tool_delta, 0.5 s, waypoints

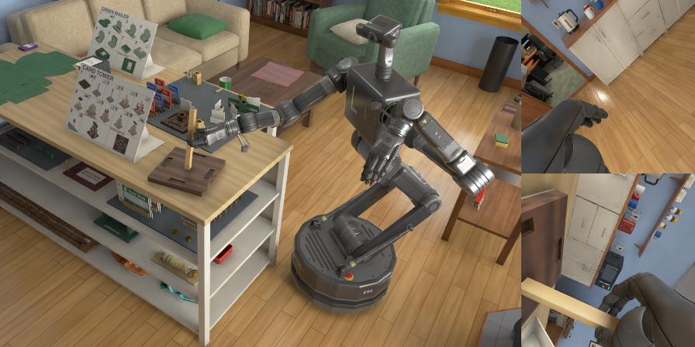R -193 1018 1533, -91 28 32, -34 -4 -94, 15, tips 15 31 124, 23 61 125, 6 61 125, -10 43 56, -22 42 51. L 424 890 1219, 0 100 0, 66 0 75, 96, tips 15 12 123, 21 -106 124, 4 -106 125, -13 -107 122, -28 -104 102. Base. Camera 1183, 4 60 80, 100 -7 0

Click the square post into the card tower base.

R502508510501503498485t500512497i500493498m500496499r500500500l500500500 L500500500 B500500500
